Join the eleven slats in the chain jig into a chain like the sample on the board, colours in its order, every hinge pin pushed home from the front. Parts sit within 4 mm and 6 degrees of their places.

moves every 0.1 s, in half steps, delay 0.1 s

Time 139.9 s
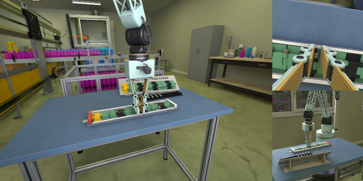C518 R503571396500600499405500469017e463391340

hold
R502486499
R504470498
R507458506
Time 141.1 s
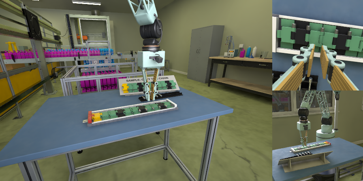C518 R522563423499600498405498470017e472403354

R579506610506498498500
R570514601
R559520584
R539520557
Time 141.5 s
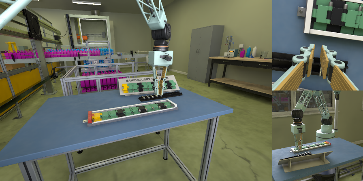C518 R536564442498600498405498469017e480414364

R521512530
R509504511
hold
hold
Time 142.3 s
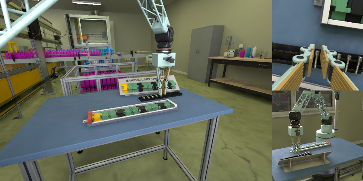C518 R541567450500600500405500469017e483420368

R500526500
R500522500
R500514500
hold
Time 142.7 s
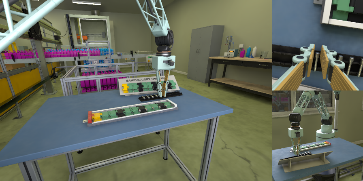C518 R541571450500600500405500469016e484422370

R500500500
hold
hold
R500500500500500500484
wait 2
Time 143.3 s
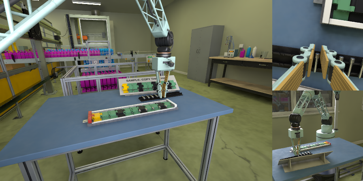C518 R541572450500600500405500469016e484422370

hold
hold
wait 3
R500484500
R499468498
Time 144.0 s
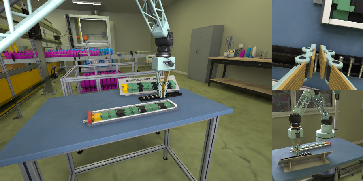C518 R541572450500600500405500469009e484422370

R497456493
R490462482
R473476455
R454490426
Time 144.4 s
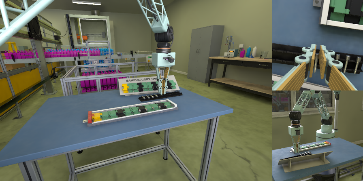C518 R541565449500600501405500469009e482418367

R439500402
R432498390
R429498382
R428498380
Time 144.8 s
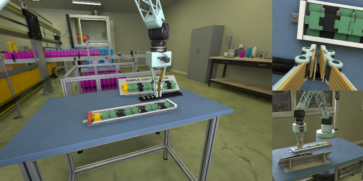C518 R529564430501600502405502469009e474405355

R427498383
R427500383
R427504383
R430510384
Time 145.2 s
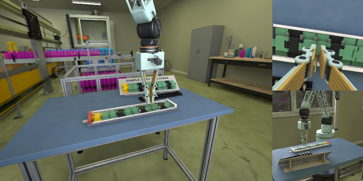C518 R514564406502600503405502469009e465392340

R436520394
R447528410
R464526441
R481518469
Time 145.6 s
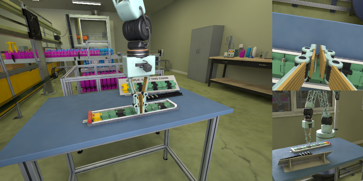C518 R501568384501600502405502469009e459385330

R494508492494500502500
hold
hold
R500500500
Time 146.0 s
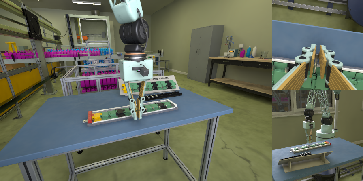C518 R499570380500600500405500469009e460386330

hold
R497504503
R496508506500502500500
R496508510
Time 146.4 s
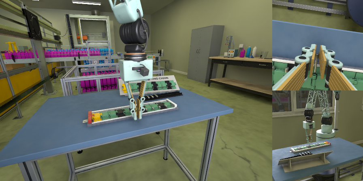C518 R499570380500600500405500469009e460386331

R495504513
R494502518
R494500522502500499500
R492500527
